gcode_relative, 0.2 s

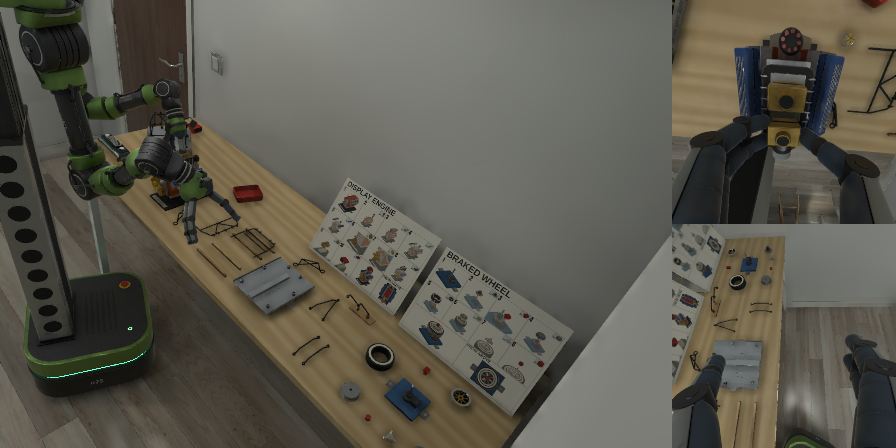R 401 -606 341, 30 -57 -77, -88 -47 0, 126, tips 0 -75 146, 12 74 147, -12 74 147. L 388 26 196, -8 -1 -100, 36 -93 -2, 28, tips 0 22 144, 12 -23 146, -12 -22 147. Base. Camera 185 -1602 1153, 40 69 -60, 91 -39 16

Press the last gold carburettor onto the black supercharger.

T2 G91 G1 X-0.2 Y-0.1 Z-5.1 A0.0 B0.0 C0.0 S12.6
T2 M100 (thumb) 0.0 -3.0 -2.0
T2 M100 (index) 0.0 2.5 -1.5
T2 M100 (middle) 0.0 2.5 -1.5
